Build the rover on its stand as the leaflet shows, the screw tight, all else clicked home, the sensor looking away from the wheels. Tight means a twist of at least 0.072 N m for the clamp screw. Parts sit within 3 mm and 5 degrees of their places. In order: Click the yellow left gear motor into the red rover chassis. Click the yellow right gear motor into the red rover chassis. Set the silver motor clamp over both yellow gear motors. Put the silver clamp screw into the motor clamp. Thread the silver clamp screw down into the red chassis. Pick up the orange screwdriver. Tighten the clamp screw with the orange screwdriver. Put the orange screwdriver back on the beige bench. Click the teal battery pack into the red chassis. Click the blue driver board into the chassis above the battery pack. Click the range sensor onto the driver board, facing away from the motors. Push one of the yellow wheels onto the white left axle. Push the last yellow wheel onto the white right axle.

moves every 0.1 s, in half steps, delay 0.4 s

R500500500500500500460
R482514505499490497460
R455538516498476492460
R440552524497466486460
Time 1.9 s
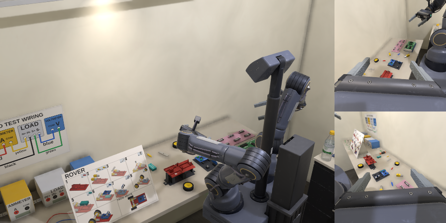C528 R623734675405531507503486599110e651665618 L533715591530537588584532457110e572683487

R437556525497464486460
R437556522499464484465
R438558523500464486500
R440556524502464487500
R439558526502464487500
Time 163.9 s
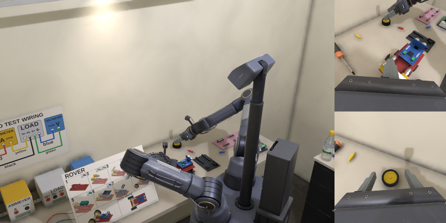C528 R511798707431564532542500591078e614715679 L500787627520564574596501473000e464706522

R501520499
hold
hold
hold
R500498497
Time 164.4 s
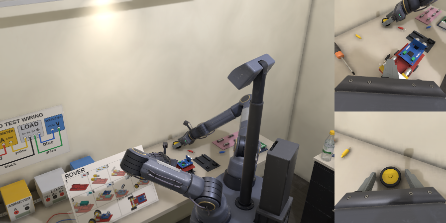C528 R509808707431564532542500591078e614726682 L500787627520564574596501473000e464706522

R500498497500500500460
R500498497500500500460
R501498499500500500460
hold
R500500500500500500460
R499500499500500500460
R500496497500500500490
R500480497500500500490
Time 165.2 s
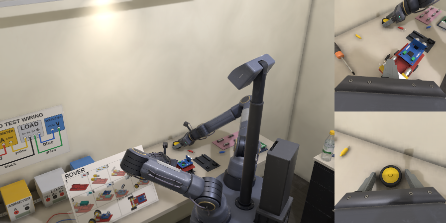C528 R509809707431564532542500591067e614726683 L500787627520564574596501473000e464706522

R499464496500498500490
R493464479490496499500
R487474462477494497500
R482486448469492494500
R478492441465490493500
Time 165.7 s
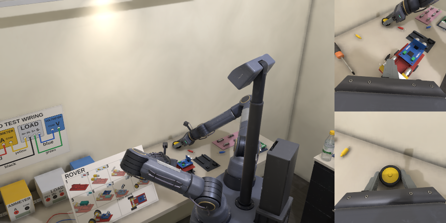C528 R509808707431565532542500591056e614725682 L500787627520564574596501473000e464706522

R476494439463490494500
R478492441462492493500
R482494439463492489500
R483494438465490487500
R483496438465490487500
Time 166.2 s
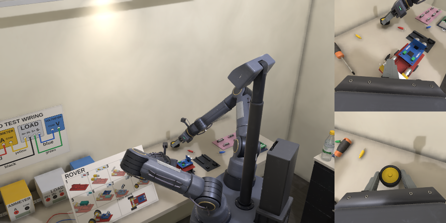C528 R504802695432572510536521591056e592699673 L500787627520564574596501473000e464706522

R482496436463492486500
R482494436463492486500
R480494438463490486500
R480494438465490484500
R482492439466492483500
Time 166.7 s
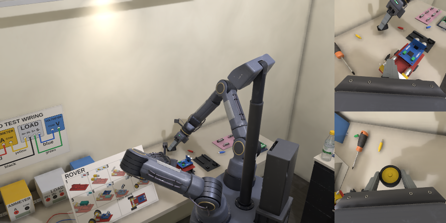C528 R500800680438577483533545583056e575693665 L500787627520564574596501473000e464706522

R483492438466492483500
R482492439468490482500
R483492441468490482500
R482490439468490479500
R483490441468490479500
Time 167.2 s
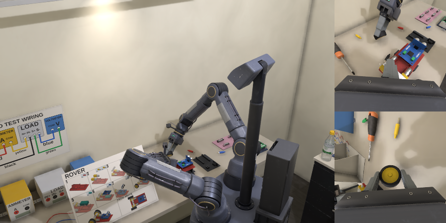C528 R494799664452574453535565567056e563695662 L500787627520564574596501473000e464706522

R483490441470488479500
R486490443470488479500
R487490445475490480500
R497492446479492484500
R504492451486494489500e487510496
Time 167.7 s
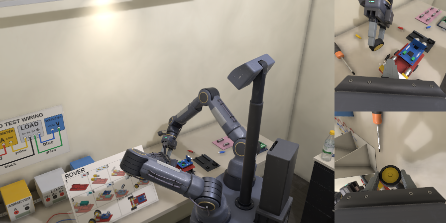C528 R490797648471563428543575549056e552703661 L500787626520564574596501473000e464706522

R506494469492496494500e496504499
Re500504503
hold
hold
R503498497500500500500
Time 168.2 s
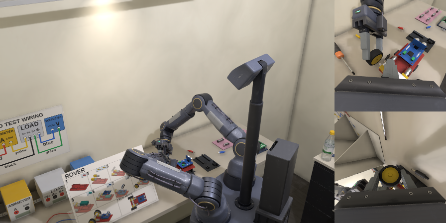C528 R488794633488550414553577537056e544709659 L500787626520564574596501473000e464706522

R504498496499498499500
R506498494
R506498492
R507498490
R507498490
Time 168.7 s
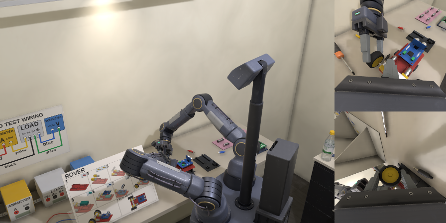C528 R488794632488549414553577536056e544709659 L500787626520564574596501473000e464706522

R507500493
R507500493
hold
R501498499
hold
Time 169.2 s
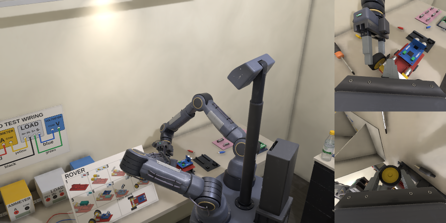C528 R489794630489549413553577536056e545708659 L500787626520564574596501473000e464706522

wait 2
R503500494500498500500
R504500490500496500500
R506500486499494499500
R506500483499494499500
R507502482499494499500
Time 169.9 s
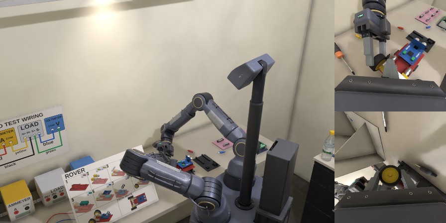C528 R490794629489549413553577537056e545708658 L500787626520564574596501473000e464706522

R510502476496494499500
R513504470
R513504467496494496500
R513504467
R513504467494494497500
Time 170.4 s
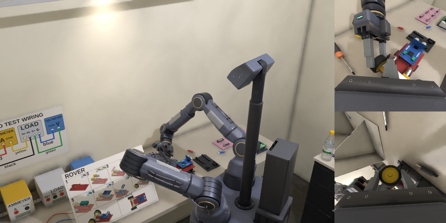C528 R490794628492549413552577538056e544708658 L499787627520564574596501473000e464706522

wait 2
R510502476497494497500
R506500486499496499500
R503500494
R500498503500498500500
R500498503
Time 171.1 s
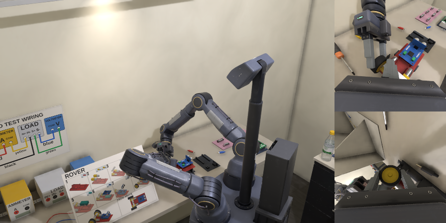C528 R490794628492549413552577538056e544707658 L499787627520564574596501473000e463706522

R500498503
hold
hold
R501498501500498500512
R501498499
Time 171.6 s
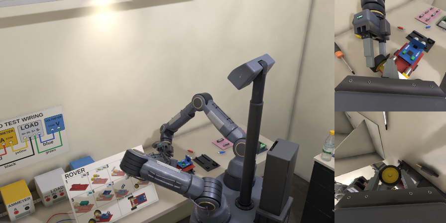C528 R490794628491549413552577538056e544708658 L500787626520564574596501473000e464706522

hold
hold
hold
hold
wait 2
R493496513 L499506493496498499500
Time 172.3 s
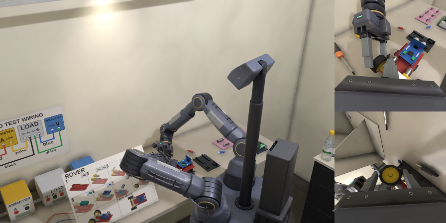C528 R490794628492549413552577538068e544708658 L499787626520564574596501473000e464706522

R483490528 L499492493
R484482541 L497468494
R496478549 L503442497501500501500
R520484562 L504422499e619368529
R538496564 L501418499e627384523
R531500542 L503442500e581436507
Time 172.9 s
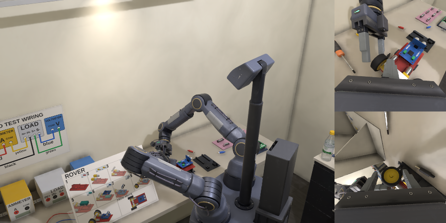C528 R487792634492549413552577539068e543710658 L499784626520565573596500474000e469698524

L503480497e525482503
Le500500503
hold
hold
L501500499
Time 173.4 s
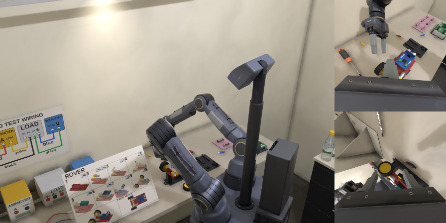C528 R493790646492549413551577538068e547711662 L500769626520564574597500474000e491676527

hold
L499502499
L499502499
hold
hold
B499500499
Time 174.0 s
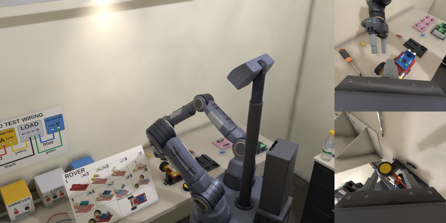C528 R492790646492549413551577538068e547711662 L499769625520564574597500474000e491676527

B496500491
B489500476
R504498499 B481500460
B474500446
B470500436
B468501432
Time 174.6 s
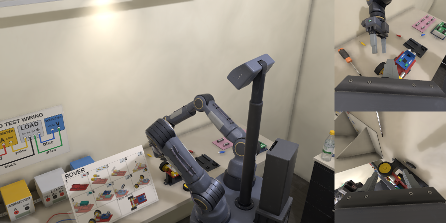C528 R495790647491549413552577538068e552711662 L501769626521564574596500472000e492676528

B468501432
B470501437
B475500448
B481500460
B489500476
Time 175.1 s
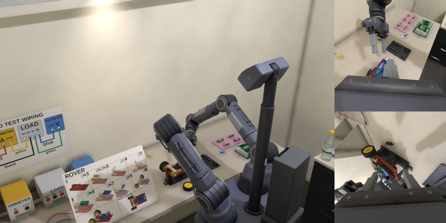C528 R525790653474549417558577527068e582711658 L527769632535564568589500454000e499676537

hold
hold
hold
hold
hold
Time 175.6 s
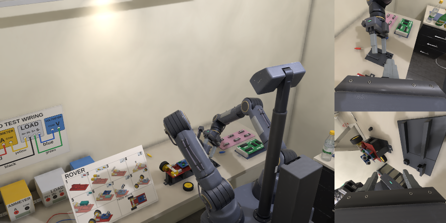C528 R553790654460549423562577516068e610712649 L552769632546564561580501439000e507676545

hold
hold
L493508491493486501540
L486518483488472503540
L482522481486464503540
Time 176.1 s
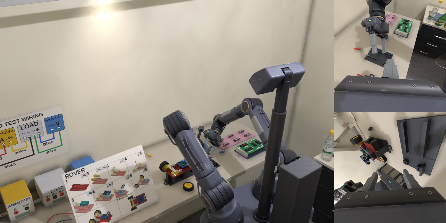C528 R553790654460549422562577516068e609711649 L551769633546564561580500440000e506676544

L480524481486464503540
L481524479486464503540e447534497
L481522479488464503540
L481520479490464502539
L483522480492464503500
